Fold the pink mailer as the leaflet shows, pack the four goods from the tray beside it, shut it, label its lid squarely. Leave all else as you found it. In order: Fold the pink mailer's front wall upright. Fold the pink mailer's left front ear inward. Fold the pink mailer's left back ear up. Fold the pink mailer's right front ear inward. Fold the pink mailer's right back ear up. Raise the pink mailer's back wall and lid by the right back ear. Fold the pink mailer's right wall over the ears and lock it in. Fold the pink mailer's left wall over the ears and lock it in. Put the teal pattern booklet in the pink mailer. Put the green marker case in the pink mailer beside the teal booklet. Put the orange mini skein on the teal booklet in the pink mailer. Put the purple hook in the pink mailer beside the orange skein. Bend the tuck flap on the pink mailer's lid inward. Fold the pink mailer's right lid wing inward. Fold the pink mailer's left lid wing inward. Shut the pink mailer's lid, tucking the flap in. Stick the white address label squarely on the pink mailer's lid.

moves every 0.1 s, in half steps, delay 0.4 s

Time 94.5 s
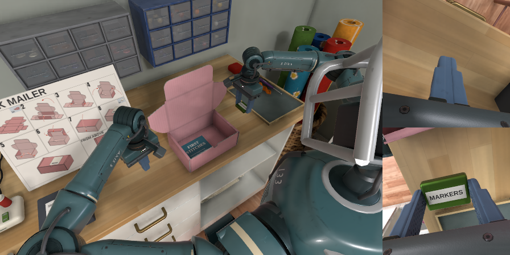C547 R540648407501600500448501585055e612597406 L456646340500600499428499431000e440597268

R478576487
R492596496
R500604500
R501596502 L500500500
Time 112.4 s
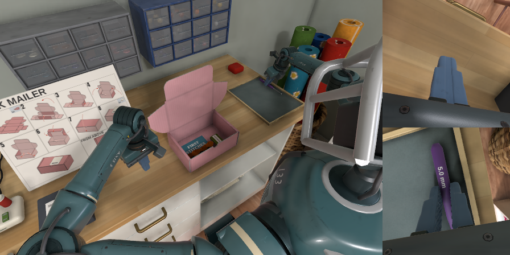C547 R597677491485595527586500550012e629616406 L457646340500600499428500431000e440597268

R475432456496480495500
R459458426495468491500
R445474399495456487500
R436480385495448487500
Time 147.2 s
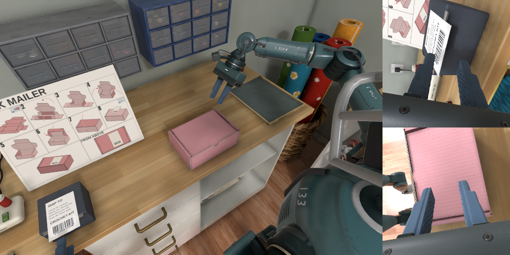C547 R516628401457585469445503584033e611589394 L407656288452531582515595473030e492651198

L486502525
L482504530
L482504530e470494516
L483502528
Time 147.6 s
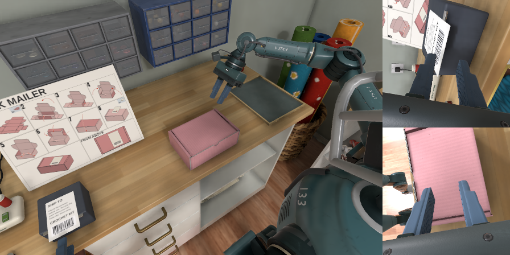C547 R516628400457585469445503584033e611589394 L407656289452531582515595473026e491651198

L485500527
L491502516
L496502506
hold
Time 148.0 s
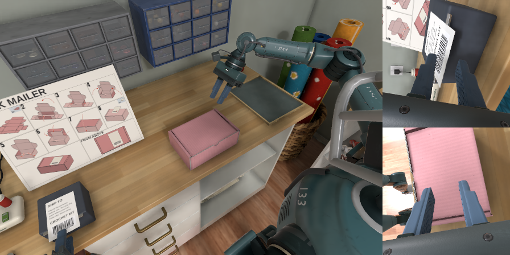C547 R516628401457585469445503584033e611589394 L403656295452531582515595473026e485649201

L500500500500500500474
hold
hold
hold
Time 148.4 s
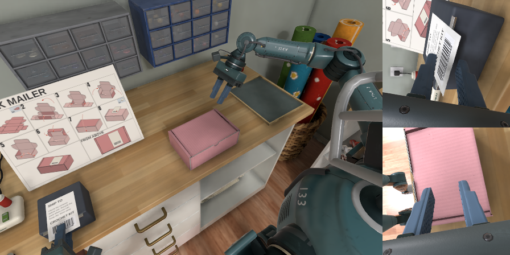C547 R516628400457585469445503584033e611589394 L401657297452531582516595473026e482648202

hold
hold
hold
hold
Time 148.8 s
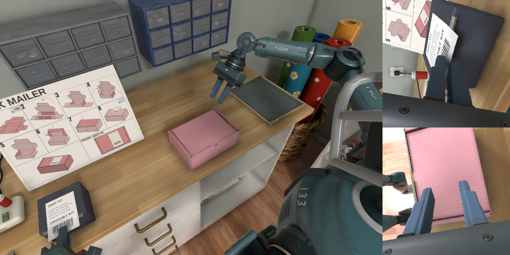C547 R516628401457585469445503584033e611589394 L401656297452530583515595474002e482648202

hold
hold
L505502492
L510488486
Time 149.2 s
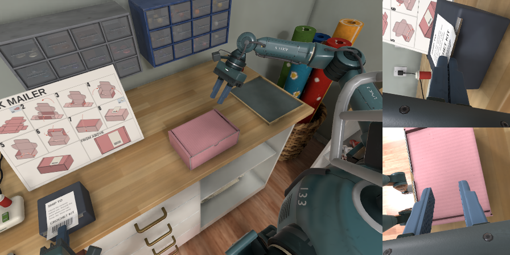C547 R516628401457585469445503584033e611589394 L401655298452529583514596475000e482648202

L513464478e510492488
L514446480e507492491
L514442497e497484493
L517446517499500498500e486476497
L535462547497498497500e477472502
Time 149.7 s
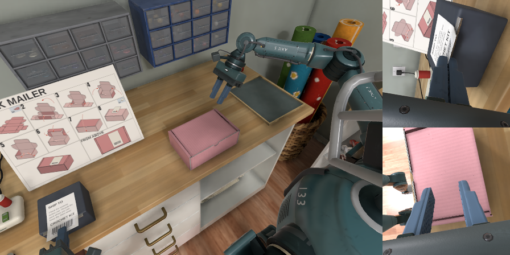C547 R516628400457585469445503584033e611589394 L403652295452530582515595474000e484647200

L554484576494498496500e467472510
L568494596494498496500e456468519
L575496602494498496500e441440524
L578494605492498496500e424408537
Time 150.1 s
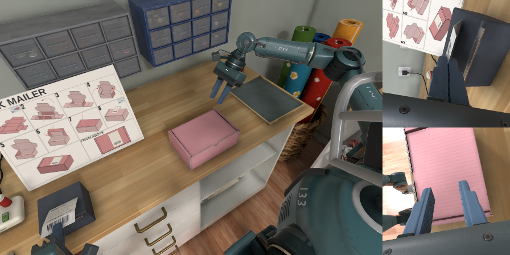C547 R516628400457585469445503584033e611589394 L407641298452532582517595472000e482643199

L580496605492498495500e415386558
L578496605493498494500e412378584
L581496607494498496500e419382609
L584496605497498497500e434402632
